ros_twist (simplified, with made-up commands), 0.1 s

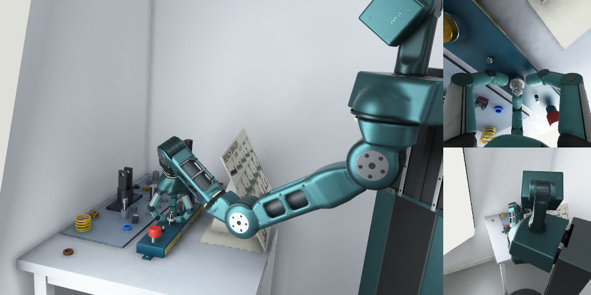R 352 -473 41, 0 1 -100, 41 91 1, 34, tips 0 -25 136, 22 12 136, -22 13 136. Base. Camera 722 580 563, -43 -87 -25, -90 42 8

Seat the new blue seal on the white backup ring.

twist: {linear: {x: 0.000, y: 0.000, z: 0.093}, angular: {x: 0.00, y: 0.00, z: 0.00}}
gripper: {position: 0.034}
thumb: {thumb_x: 0.000, thumb_y: 0.000, thumb_z: 0.000}
index: {index_x: 0.000, index_y: 0.000, index_z: 0.000}
middle: {middle_x: 0.000, middle_y: 0.000, middle_z: 0.000}
cmd_vel: {linear: {x: 0.000, y: 0.000}, angular: {z: 0.00}}
